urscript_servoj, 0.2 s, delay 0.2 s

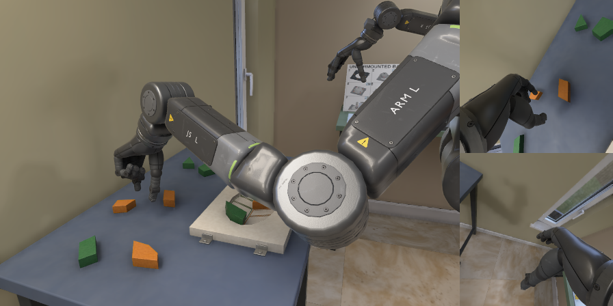R joints 121 110 -109 134 -112 74 -143, 313 -429 1069, 0 0 -100, 98 -17 0, 96, tips 15 -12 123, 21 106 124, 4 106 125, -13 107 122, -28 104 102. L joints 31 38 -20 91 38 -71 -2, 550 323 915, 5 12 -99, -96 29 -1, 30, tips 15 -15 124, 15 -78 125, 6 -44 74, -10 -41 66, -21 -39 60. Torso joints 361. Camera 84 748 1201, 49 -81 -33, -86 -51 -3
servoj([2.1144, 1.9126, -1.9060, 2.3446, -1.9552, 1.2900, -2.4994]) # right
rq_move(0) # right
set_thumb([0.015, -0.012, 0.123]) # right
set_index([0.021, 0.106, 0.124]) # right
set_middle([0.004, 0.106, 0.125]) # right
set_ring([-0.013, 0.107, 0.122]) # right
set_little([-0.028, 0.104, 0.102]) # right
servoj([0.5432, 0.6586, -0.3469, 1.5921, 0.6689, -1.2325, -0.0343]) # left
rq_move(174) # left
set_thumb([0.015, -0.015, 0.124]) # left
set_index([0.015, -0.078, 0.125]) # left
set_middle([0.006, -0.044, 0.074]) # left
set_ring([-0.010, -0.041, 0.066]) # left
set_little([-0.021, -0.039, 0.060]) # left
set_torso([0.361])

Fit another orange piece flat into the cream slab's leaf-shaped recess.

servoj([0.6379, 0.5455, -0.3374, 1.4355, 0.4650, -1.2645, 0.2275]) # left
set_ring([-0.010, -0.041, 0.065]) # left
